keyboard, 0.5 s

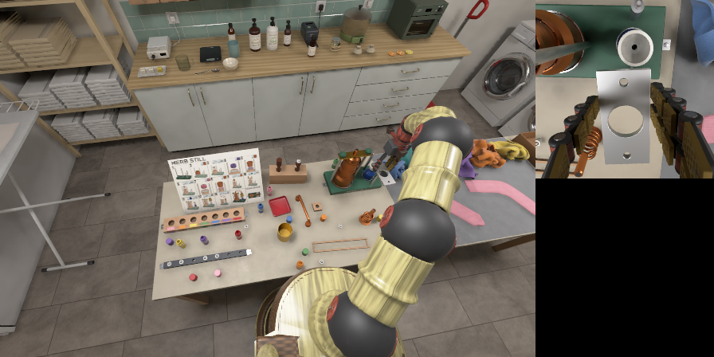R 552 895 630, -1 100 -2, 98 1 22, 59. Base. Camera 1895, 0 85 53, 100 0 0

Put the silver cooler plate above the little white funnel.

> r2 w71 e3 x12
